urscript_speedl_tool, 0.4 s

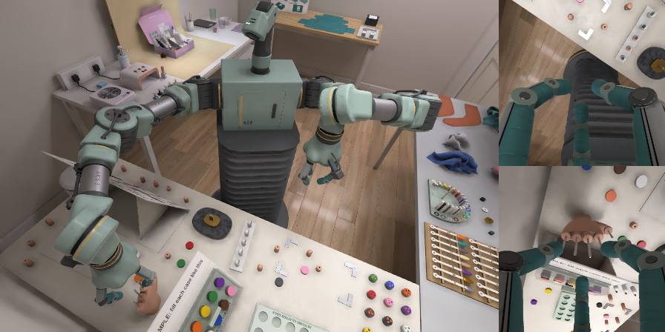R -248 633 197, 0 100 0, 52 0 85, 51, tips 0 -34 147, 29 17 146, -29 17 146. L 207 521 449, 0 100 0, -78 0 -62, 28, tips 0 22 147, 19 -11 147, -19 -11 147. Base. Camera 844, 4 73 68, 100 -6 0

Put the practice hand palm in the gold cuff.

speedl(in_tool([0.001, -0.001, 0.074, 0.00, 0.00, 0.01]), a=5) # right
rq_move(163) # right
set_thumb([0.000, 0.000, 0.000]) # right
set_index([0.000, 0.000, 0.000]) # right
set_middle([0.000, 0.000, 0.000]) # right
speedl(in_tool([0.000, 0.000, 0.000, 0.00, 0.00, 0.00]), a=5) # left
rq_move(205) # left
set_thumb([0.000, 0.000, 0.000]) # left
set_index([0.000, 0.000, 0.000]) # left
set_middle([0.000, 0.000, 0.000]) # left
set_base([0.000, 0.000, 0.000])
